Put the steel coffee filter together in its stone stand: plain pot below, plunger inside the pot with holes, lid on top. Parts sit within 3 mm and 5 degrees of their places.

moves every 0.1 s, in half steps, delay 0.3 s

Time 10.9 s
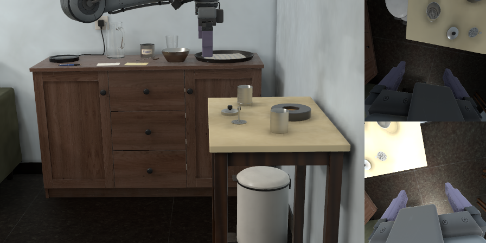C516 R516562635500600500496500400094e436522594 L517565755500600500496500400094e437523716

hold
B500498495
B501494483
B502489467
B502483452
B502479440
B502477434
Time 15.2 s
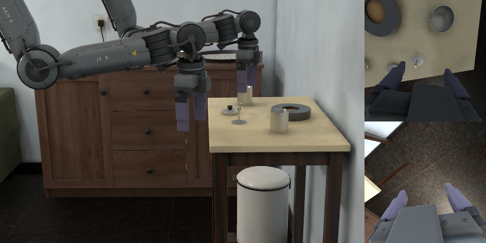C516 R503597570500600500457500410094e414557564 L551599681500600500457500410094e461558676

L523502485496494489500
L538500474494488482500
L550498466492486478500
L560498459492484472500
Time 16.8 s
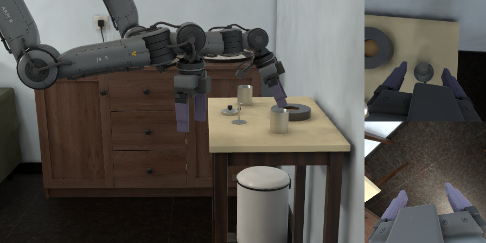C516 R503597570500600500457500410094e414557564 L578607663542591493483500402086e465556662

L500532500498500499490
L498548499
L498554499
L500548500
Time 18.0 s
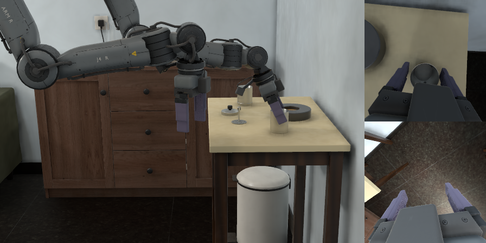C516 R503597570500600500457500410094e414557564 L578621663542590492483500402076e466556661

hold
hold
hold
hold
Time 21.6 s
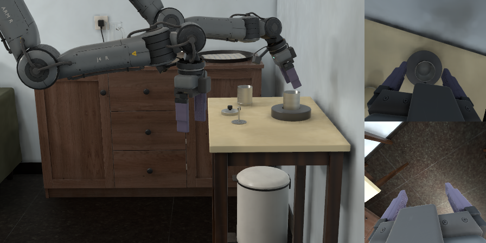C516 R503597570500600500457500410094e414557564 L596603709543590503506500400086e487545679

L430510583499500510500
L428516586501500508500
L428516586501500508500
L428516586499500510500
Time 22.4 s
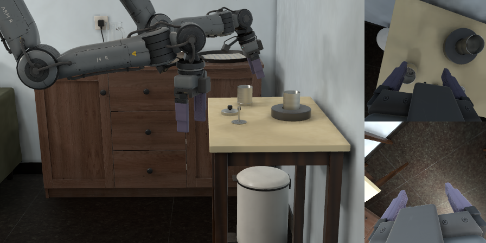C516 R503597570500600500457500410094e414557565 L567601743531595502506500400086e477550689

L490530512
L497520503
L500506500
hold
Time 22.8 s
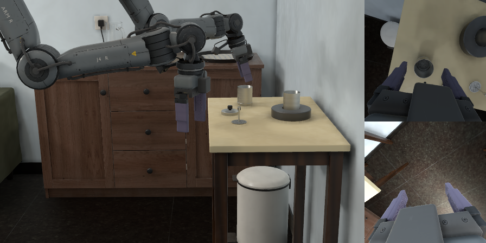C516 R503597570500600500457500410094e414557565 L559605752528596502506500400086e475550693

hold
L501514498500500500490
L501530498
L501544498
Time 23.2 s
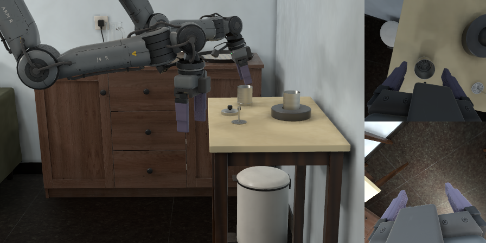C516 R503597570500600500457500410094e414557564 L559608753528596502506500400086e474550694

L498550499
L498544499
L500530500
L502514501
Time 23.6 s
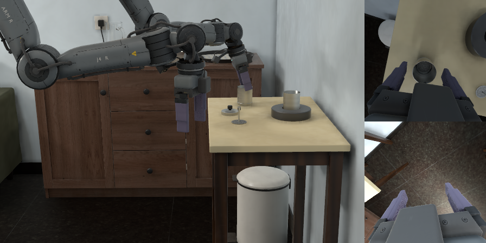C516 R503597570500600500457500410094e414557564 L559615752528596502506500400084e474550695

hold
hold
L498500499499500502469
hold
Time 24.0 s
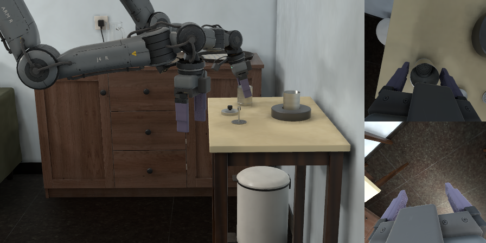C516 R503597570500600500457500410094e414557564 L559621752528596502506500400076e475549696

hold
hold
hold
hold
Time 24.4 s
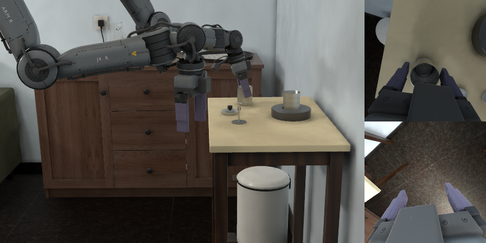C516 R503597570500600500457500410094e414557564 L559621752527596502506500400076e475549696

hold
hold
hold
hold
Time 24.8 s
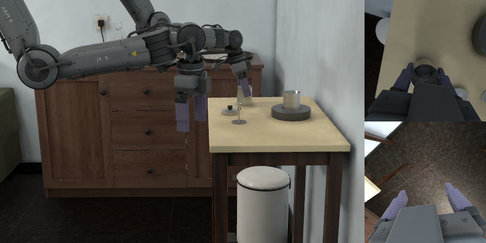C516 R503597570500600500457500410094e414557564 L559621752527596502506500400058e475549696

L500482500
L503462497
L514444486
L529434469
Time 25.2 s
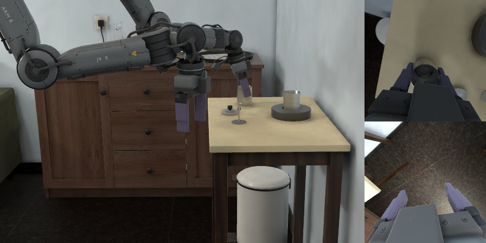C516 R503597570500600500457500410094e414557564 L559621752527596502506500400057e475549696

L545440446
L558454428
L567460418
L568464419
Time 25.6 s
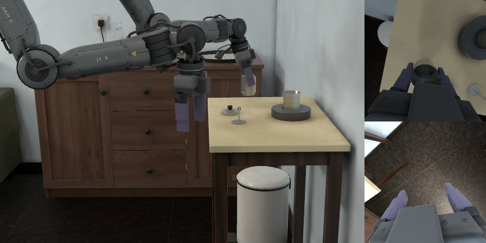C516 R503597570500600500457500410094e414557564 L563608748527596502506500400057e475550693

L568466419
L567466418
L565466419
L560468425
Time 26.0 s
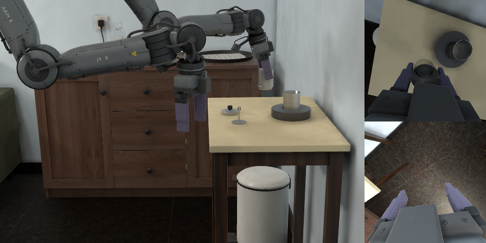C516 R503597570500600500457500410094e414557564 L578600730527596502506500400057e481547689

L550478440
L537492456500500500500
L519510474
L509520489
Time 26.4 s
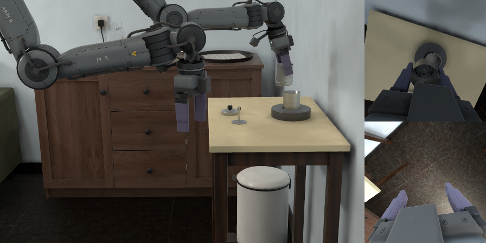C516 R503597570500600500457500410094e414557564 L591593713527596502506500400057e489542685

L503516497
hold
L500500500
hold
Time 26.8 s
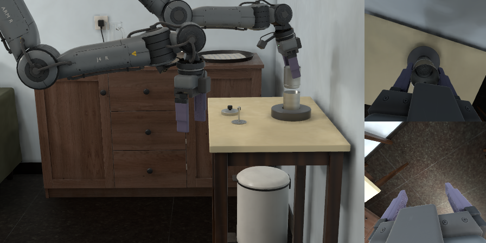C516 R503597570500600500457500410094e414557564 L595595708527596502506500400057e493539684

hold
hold
L499508502e502498494
L499518502
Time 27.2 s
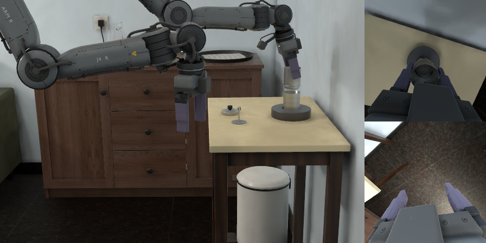C516 R503597570500600500457500410094e414557564 L595595708527596502506500400057e493539684

L498522499
L500520500
L500520500
L500516500
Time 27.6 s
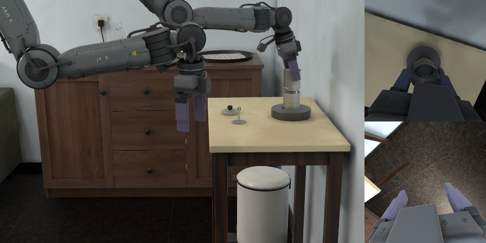C516 R503597570500600500457500410094e414556564 L595598708527596502506500400057e493538683

hold
hold
hold
L500502500
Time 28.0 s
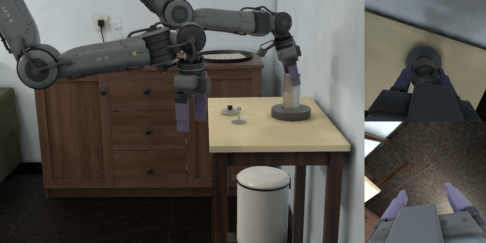C516 R503597570500600500457500410094e414556564 L595601708527596502506500400057e494538683

L500504500500500500514
hold
hold
hold
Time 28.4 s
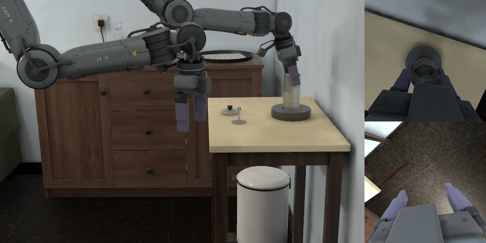C516 R503597570500600500457500410094e414556564 L595601708527596502506500400057e494538683

hold
hold
L500488500
L500472500
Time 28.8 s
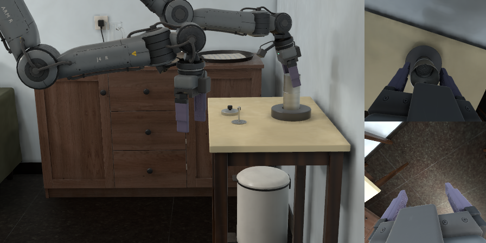C516 R503597570500600500457500410094e414556564 L595602708527596502506500400071e494538683

L500448500
L498424499
L490416497500500500468
L474422491
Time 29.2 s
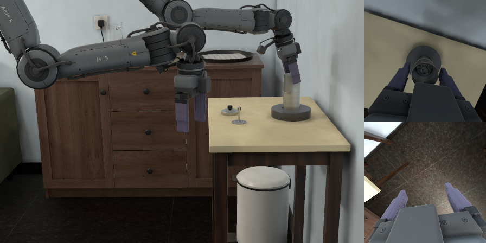C516 R503597570500600500457500410094e414556564 L595598708527596502506500400071e493538683

L453452484
L433488477
L418522473
L411546469
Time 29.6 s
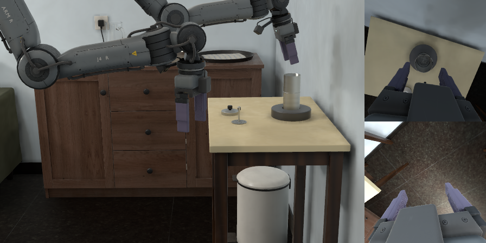C516 R503597570500600500457500410094e414556564 L593582707528596502506500400071e491541683

L409556471
L409560471
L409560471
L408560470
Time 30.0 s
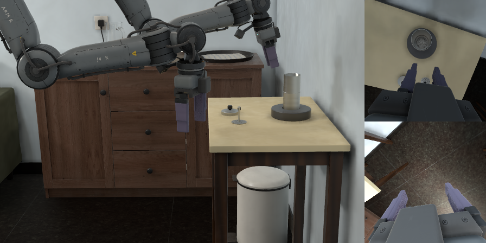C516 R503597570500600500457500410094e414556565 L576584701528596502506500400040e475552679

L418562473500500500500
L439568480
L463562488
L484548494
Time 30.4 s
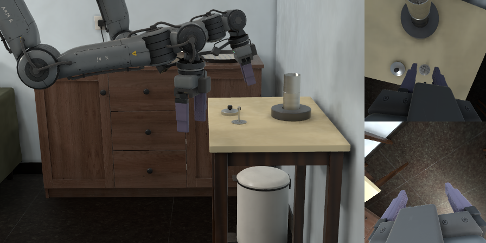C516 R503597570500600500457500410094e414556565 L553599694527596502506500400039e454560674

L495530496
L498512499
hold
hold
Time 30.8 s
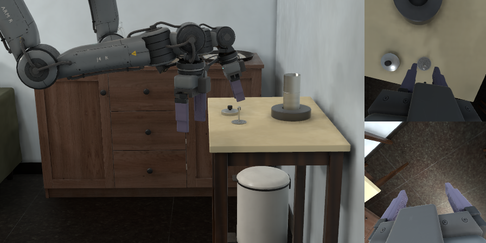C516 R503597570500600500457500410094e414556564 L546611692528596502506500400039e443562670

hold
L502510501
L502520501500500500488
L500530500
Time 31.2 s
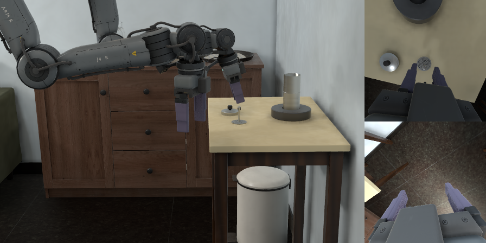C516 R503597570500600500457500410094e414556564 L546612692528596502506500400039e443562669

L500534500
L501528498
L501518498
L500508500
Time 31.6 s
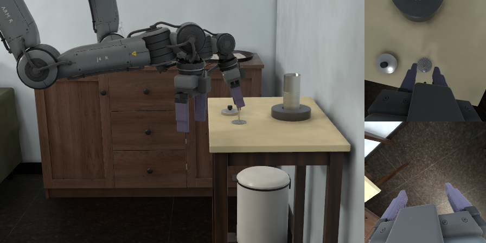C516 R503597570500600500457500410094e414556564 L546616692527596502506500400039e444562668

hold
hold
L500500500500500500472
hold
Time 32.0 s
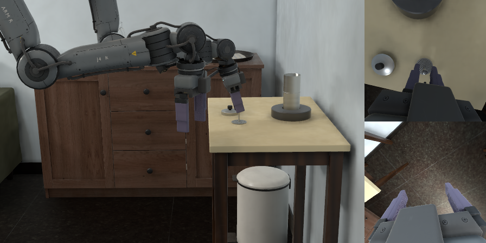C516 R503597570500600500457500410094e414556564 L546620692527596502506500400027e444562668

hold
hold
hold
hold
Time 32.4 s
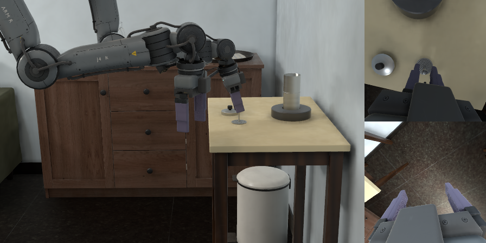C516 R503597570500600500457500410094e414556564 L546620692527596502506500400027e444562668

hold
hold
hold
hold
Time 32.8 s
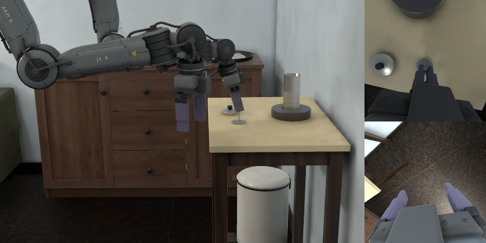C516 R503597570500600500457500410094e414556564 L546620692527596502506500400010e444562668

L502484501
L502464501
L507438504
L516422506
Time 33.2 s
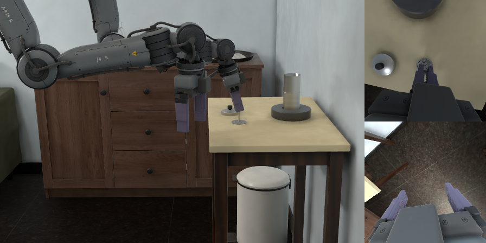C516 R503597570500600500457500410094e414556564 L546620692527596502506500400010e444562668

L531412510
L548410514
L564418520
L576428527
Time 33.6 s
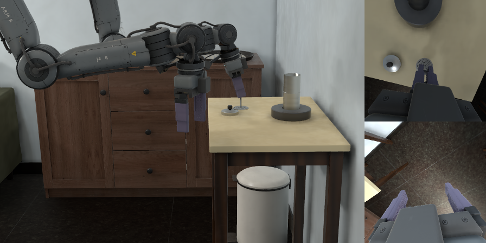C516 R503597570500600500457500410094e414556564 L548608692528596502506500400010e445562670

L583440528
L588446529
L589448531
L589450531
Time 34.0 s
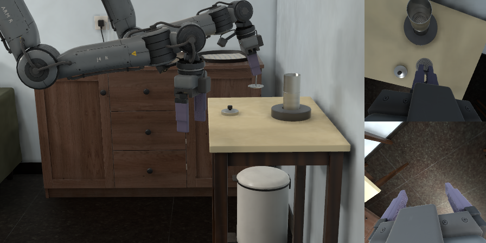C516 R503597570500600500457500410094e413556564 L563589698527596502506500400010e460558676

L582454527
L572462524
L554486519
L537512512
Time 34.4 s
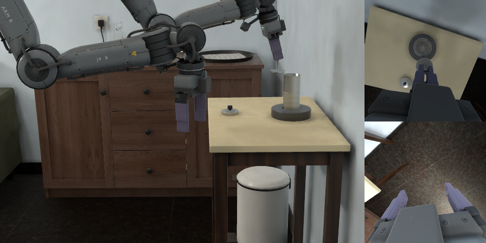C516 R503597570500600500457500410094e413556564 L583578704527596502506500400010e481549681

L519528505
L506528502
L502518501
L500506500
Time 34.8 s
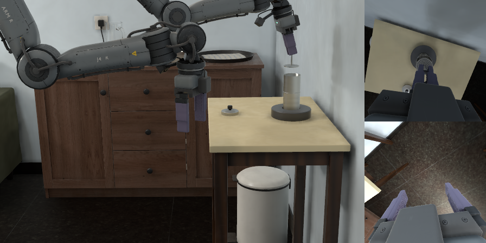C516 R503597570500600500457500410094e413556564 L594576708527596502506500400010e492539684

hold
hold
L498510499
L498520499
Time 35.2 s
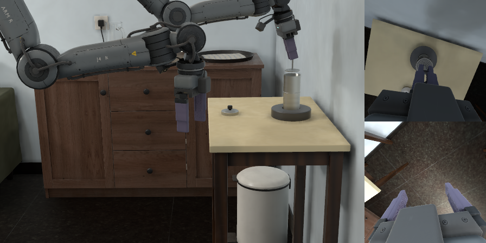C516 R503597570500600500457500410094e414556564 L594579708528596502506500400010e492539684

L500526500
L500526500
L500534500
L500546500
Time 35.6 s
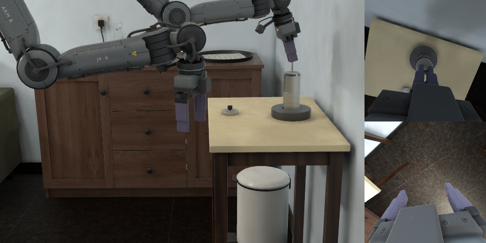C516 R503597570500600500457500410094e414556564 L594582708527596502506500400010e492539683

L500550500
L500546500
L500534500
L500522500
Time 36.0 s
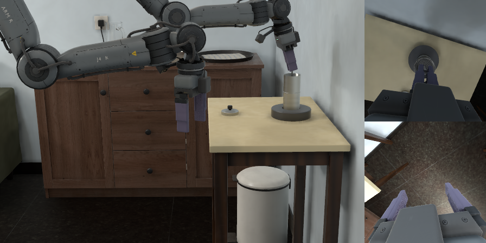C516 R503597570500600500457500410094e414556564 L594591708527596502506500400010e492540683

L500512500
hold
hold
hold
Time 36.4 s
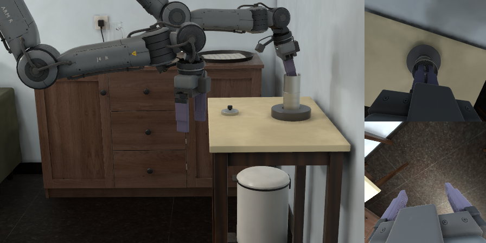C516 R503597570500600500457500410094e414556564 L594598708527596502506500400010e492540683

hold
L500500500500500500510
L500500500500500500507
hold
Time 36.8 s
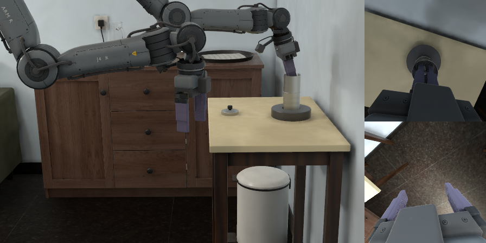C516 R503597570500600500457500410094e414556564 L594598708528596502506500400010e492540683

hold
hold
hold
hold
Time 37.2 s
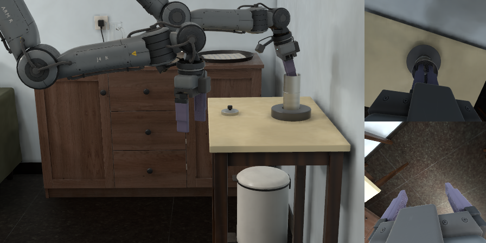C516 R503597570500600500457500410094e414556564 L594598708528596502506500400010e492540683

L500500500
L500490500
L500474500
L497456500
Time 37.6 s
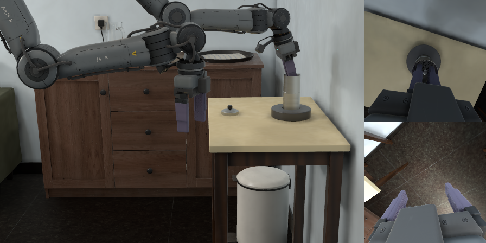C516 R503597570500600500457500410094e414556564 L594598708528596502506500400017e492540683

L493438502
L479442506500500500529
L461466509
L439500514
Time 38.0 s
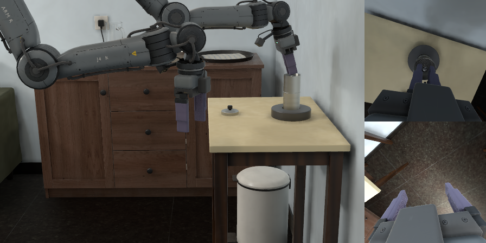C516 R503597570500600500457500410094e414556564 L594592708528596502506500400017e491540683

L422528518
L414546522
L411554522
L408554522
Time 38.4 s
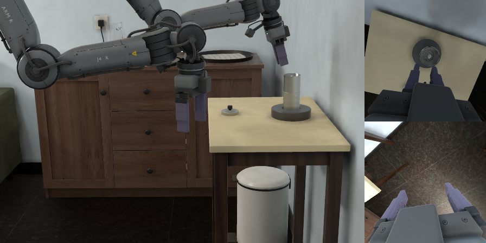C516 R503597570500600500457500410094e414556565 L583585710528596502506500400035e485546683

L408554522
L407554524
L408554522
L419558518
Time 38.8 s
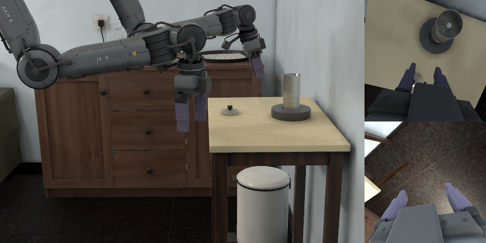C516 R503597570500600500457500410094e414556565 L566595715528596502506500400046e468555679

L439564514
L463560510
L483546504
L496526502
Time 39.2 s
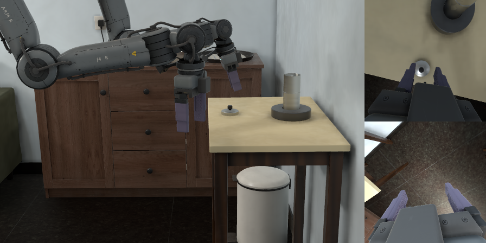C516 R503597570500600500457500410094e414556565 L546607719528596502506500400046e454560672

L500510500
hold
hold
L503518500500500500488e507500495
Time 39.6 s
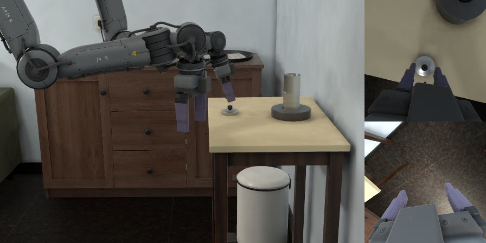C516 R503597570500600500457500410094e414556564 L541618721528596502506500400046e451561669

L503534500
L501538498
L500532500
L499520502
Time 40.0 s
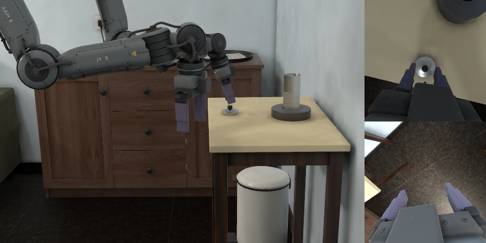C516 R503597570500600500457500410094e414557564 L541621721528596502506500400046e451561669

L500506500
hold
L500500500500500500473
hold
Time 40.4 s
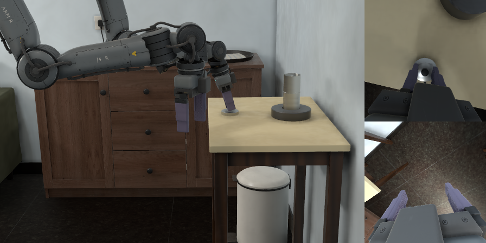C516 R503597570500600500457500410094e414557564 L541626721528596502506500400034e452561669

hold
hold
hold
hold
